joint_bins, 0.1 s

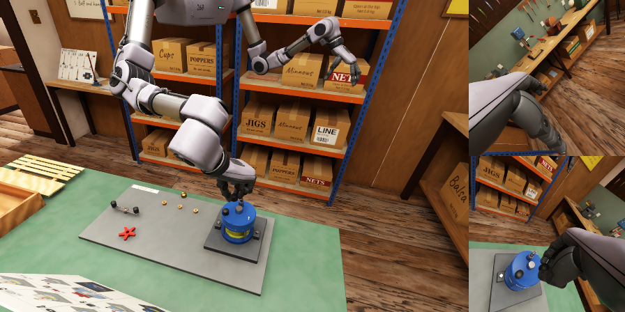R joints 15 35 79 72 -85 -76, 471 -410 200, 2 3 -100, 34 94 4, 11, tips 15 32 124, 21 58 125, 5 58 124, -12 43 56, -28 40 51. L joints 16 13 113 12 -92 5, 530 326 354, 0 0 -100, -100 0 0, 96, tips 15 12 123, 26 -105 124, 5 -106 125, -16 -106 122, -40 -102 103. Torso joints 668. Base. Camera 708 -795 612, -45 71 -55, 83 55 4

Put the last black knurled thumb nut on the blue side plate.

145 117 107 112 106 96 1 128 128 128 128 128 128 128 128 128 128 128 128 128 128 128 128 128 128 128 128 128 255 128 128 128 128 128 128 128 128 128 128 128 128 128 128 128 128 128 128 128
